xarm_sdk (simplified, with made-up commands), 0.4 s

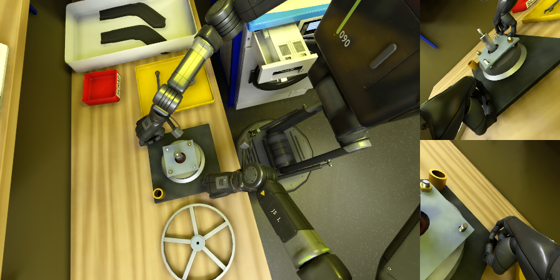R 605 -58 17, 7 2 -100, 97 25 8, 1, tips 18 35 106, 19 58 108, 6 45 63, -10 43 56, -22 42 51. L 417 150 12, 8 -1 -100, -99 15 -8, 1, tips 17 -35 106, 19 -57 107, 7 -45 62, -10 -43 56, -22 -42 50. Base. Camera 412 222 710, -2 -31 -95, -97 23 -6
right.set_servo_cartesian([605.3, -57.8, 16.8, 175.7, -0.3, 104.6])
right.set_gripper_position(10)
right.move_thumb(18.2, 35.3, 105.6)
right.move_index(19.3, 57.6, 107.5)
right.move_middle(6.5, 45.2, 62.6)
right.move_ring(-10.0, 42.8, 56.1)
right.move_little(-21.9, 42.1, 51.1)
left.set_servo_cartesian([416.8, 149.8, 11.9, -175.3, 0.0, -98.5])
left.set_gripper_position(12)
left.move_thumb(17.3, -34.5, 105.7)
left.move_index(18.6, -56.9, 107.0)
left.move_middle(6.7, -44.8, 62.4)
left.move_ring(-10.0, -43.2, 55.7)
left.move_little(-21.8, -41.9, 50.4)
base.move(0.0, 0.0, 0.0)

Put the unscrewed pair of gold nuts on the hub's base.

right.set_servo_cartesian([605.3, -57.7, 13.1, 175.6, -0.3, 104.6])
right.set_gripper_position(0)
right.move_thumb(20.0, 43.3, 102.5)
right.move_index(20.5, 47.7, 101.6)
right.move_middle(6.5, 45.2, 62.5)
right.move_ring(-10.4, 42.2, 56.6)
right.move_little(-21.5, 42.2, 51.2)
left.set_servo_cartesian([416.7, 149.6, 11.9, -175.3, 0.0, -98.5])
left.set_gripper_position(0)
left.move_thumb(18.6, -43.8, 101.5)
left.move_index(19.9, -48.9, 102.7)
left.move_middle(6.7, -44.9, 62.3)
left.move_ring(-10.2, -43.5, 55.5)
left.move_little(-21.4, -41.9, 50.3)
